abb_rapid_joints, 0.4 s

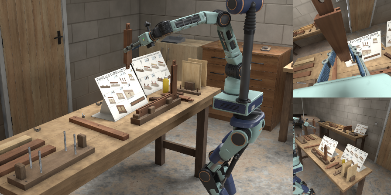R joints -69 21 -11 82 -59 57 86, 516 446 471, 87 0 -49, 0 -100 -1, 49. Torso joints 350. Base. Camera -827 2196 905, 54 -78 -32, -82 -57 0
MoveAbsJ [-69.3,20.8,-10.7,81.7,-58.7,56.6,85.8], vmax, fine, tool0;
g_MoveTo 49.2;
Set_torso [349.5];
Set_base [0.0,0.0,0.0];

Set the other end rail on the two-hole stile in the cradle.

MoveAbsJ [-69.3,20.9,-10.7,81.6,-58.7,56.7,85.8], vmax, fine, tool0;
g_MoveTo 39.7;
Set_base [-45.3,-41.9,0.0];
